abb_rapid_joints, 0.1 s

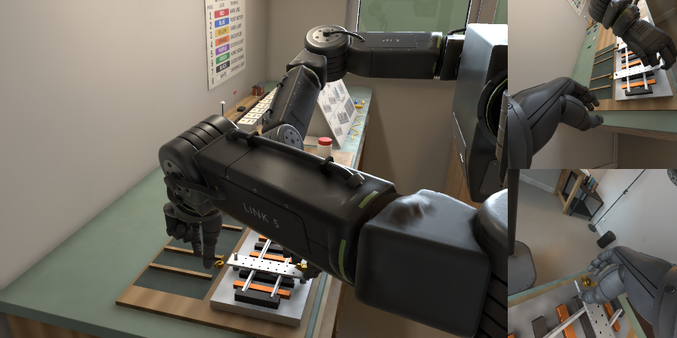R joints 92 4 -114 93 128 -39 -60, 346 138 66, -3 2 -100, -58 82 3, 36, tips 12 15 104, 20 64 106, 5 64 105, -8 34 55, -18 33 50. L joints 84 82 -86 113 106 -56 -29, 453 302 172, 0 0 -100, -58 82 1, 16, tips 13 -25 105, 20 -53 105, 5 -53 105, -9 -34 55, -18 -33 50. Torso joints 751. Base. Camera 248 750 514, 27 -87 -41, -96 -30 0
T_ROB_R: MoveAbsJ [92.0,3.6,-114.2,92.8,127.5,-39.4,-59.8], vmax, fine, tool0;
T_ROB_R: g_MoveTo 36.1;
T_ROB_R: Set_thumb [12.2,15.0,104.4];
T_ROB_R: Set_index [19.7,63.7,105.7];
T_ROB_R: Set_middle [5.1,63.7,105.3];
T_ROB_R: Set_ring [-8.1,34.2,55.3];
T_ROB_R: Set_little [-17.8,32.6,49.8];
T_ROB_L: MoveAbsJ [84.4,82.1,-85.6,113.1,105.7,-56.1,-29.2], vmax, fine, tool0;
T_ROB_L: g_MoveTo 15.6;
T_ROB_L: Set_thumb [12.5,-25.1,104.7];
T_ROB_L: Set_index [19.6,-53.2,105.2];
T_ROB_L: Set_middle [5.1,-53.4,105.3];
T_ROB_L: Set_ring [-8.5,-34.3,55.3];
T_ROB_L: Set_little [-17.5,-33.2,50.1];
Set_torso [750.5];
Set_base [0.0,0.0,0.0];

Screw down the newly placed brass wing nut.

T_ROB_R: MoveAbsJ [94.8,1.7,-116.1,96.6,125.3,-35.7,-54.4], vmax, fine, tool0;
T_ROB_R: g_MoveTo 36.0;
T_ROB_R: Set_thumb [12.4,15.1,104.5];
T_ROB_R: Set_index [19.6,63.8,105.7];
T_ROB_R: Set_middle [5.0,63.5,105.3];
T_ROB_R: Set_ring [-8.1,34.2,55.4];
T_ROB_R: Set_little [-17.5,32.5,49.7];
T_ROB_L: Set_thumb [12.6,-25.1,104.7];
T_ROB_L: Set_index [19.7,-52.7,105.5];
T_ROB_L: Set_middle [5.1,-53.9,105.7];
T_ROB_L: Set_ring [-8.6,-34.4,54.5];
T_ROB_L: Set_little [-17.6,-33.2,49.9];
Set_base [0.0,0.1,0.0];
